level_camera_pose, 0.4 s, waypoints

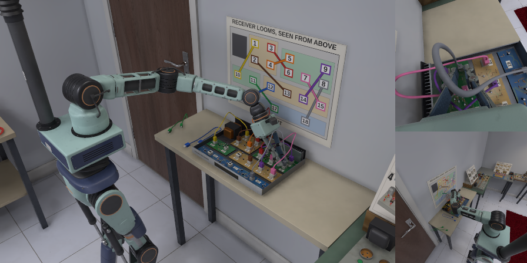R 278 944 1209, 39 82 -43, -75 0 -67, 19. Base. Camera 991, -3 55 84, 100 6 0
R569736552539582457425500433019 B500500500

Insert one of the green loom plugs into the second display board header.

R569734553539582457425500433018
